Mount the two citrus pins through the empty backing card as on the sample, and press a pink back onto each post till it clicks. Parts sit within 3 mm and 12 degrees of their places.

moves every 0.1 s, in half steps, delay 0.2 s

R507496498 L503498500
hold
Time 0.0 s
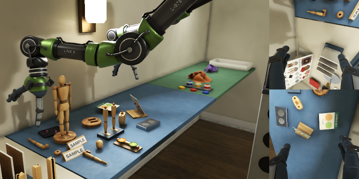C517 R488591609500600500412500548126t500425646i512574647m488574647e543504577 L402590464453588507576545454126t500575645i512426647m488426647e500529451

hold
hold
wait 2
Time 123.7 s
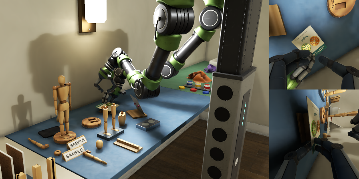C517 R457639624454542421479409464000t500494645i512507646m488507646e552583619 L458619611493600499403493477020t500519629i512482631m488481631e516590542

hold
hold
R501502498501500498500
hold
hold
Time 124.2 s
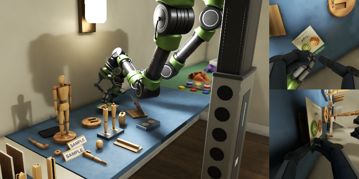C517 R457639624455545422478410461000t500493645i512507646m488507646e552583618 L458619611493600499403493477020t500519629i512482631m488481631e516590542

Rt500516491i500486493m500488494
Rt500506497i500495498m500496498
R503502500t500499500i500501500m500501500
R506502502t500498500i500502500m500502500
R513500516t500497500i500503500m500503500
R521498531t500496500i500504500m500504500
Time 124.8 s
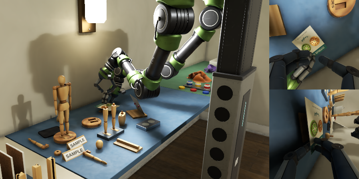C517 R457640624455545423477411461000t500491646i512508646m488508646e552583618 L458619611493600499403493477020t500519629i512482631m488481631e516590542

R530490551t500491499i500509500m500509500
R537480562t500493500
R537466559i500504501m500504501
R530458546
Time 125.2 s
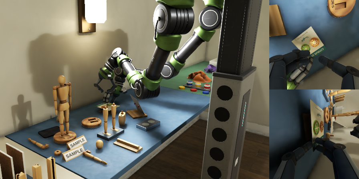C517 R460639630455545423477411461012t500485645i512514646m488514646e554583621 L458619611493600499403493477020t500519629i512482631m488481631e516590542

R518466525
hold
hold
R501496498
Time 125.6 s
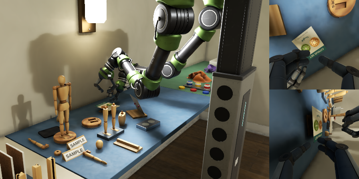C517 R464634637455545423477411461018t500482646i512517647m488517647e555583623 L458619611493600499403493477020t500519629i512482631m488481631e516590542

hold
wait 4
R500500497
hold
hold
